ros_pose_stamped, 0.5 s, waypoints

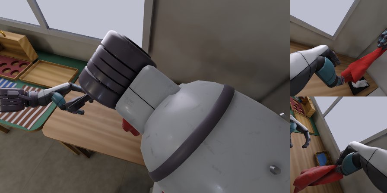R 702 -34 433, 33 -14 -93, 69 71 14, 0, tips 20 48 154, 30 65 155, 5 61 155. L 630 152 248, 11 -90 -41, -99 -12 0, 49, tips 21 -23 153, 30 -93 154, 5 -93 155. Base. Camera 447 -191 777, 54 22 -81, 46 -89 7
right_pose: {position: {x: 0.7018, y: -0.0343, z: 0.4334}, orientation: {x: 0.379, y: 0.907, z: -0.002, w: 0.185}}
right_gripper: {position: 0.0000}
right_thumb: {thumb_x: 0.0201, thumb_y: 0.0482, thumb_z: 0.1542}
right_index: {index_x: 0.0297, index_y: 0.0645, index_z: 0.1554}
right_middle: {middle_x: 0.0053, middle_y: 0.0608, middle_z: 0.1550}
left_pose: {position: {x: 0.6297, y: 0.1521, z: 0.2478}, orientation: {x: 0.629, y: -0.559, z: 0.405, w: 0.358}}
left_gripper: {position: 0.0490}
left_thumb: {thumb_x: 0.0211, thumb_y: -0.0235, thumb_z: 0.1528}
left_index: {index_x: 0.0297, index_y: -0.0925, index_z: 0.1544}
left_middle: {middle_x: 0.0054, middle_y: -0.0931, middle_z: 0.1546}
base: {forward: 0.0000, left: 0.0000, turn_left: 0.000}

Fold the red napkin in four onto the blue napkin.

right_pose: {position: {x: 0.7025, y: -0.0313, z: 0.4314}, orientation: {x: 0.336, y: 0.915, z: -0.024, w: 0.224}}
right_gripper: {position: 0.0002}
right_thumb: {thumb_x: 0.0215, thumb_y: 0.0588, thumb_z: 0.1513}
right_index: {index_x: 0.0291, index_y: 0.0558, index_z: 0.1533}
right_middle: {middle_x: 0.0057, middle_y: 0.0580, middle_z: 0.1537}
left_pose: {position: {x: 0.6321, y: 0.1445, z: 0.2524}, orientation: {x: 0.624, y: -0.547, z: 0.421, w: 0.367}}
left_gripper: {position: 0.0492}
left_thumb: {thumb_x: 0.0213, thumb_y: -0.0232, thumb_z: 0.1528}
left_index: {index_x: 0.0296, index_y: -0.0926, index_z: 0.1543}
left_middle: {middle_x: 0.0055, middle_y: -0.0927, middle_z: 0.1546}
base: {forward: -0.0001, left: 0.0000, turn_left: 0.000}
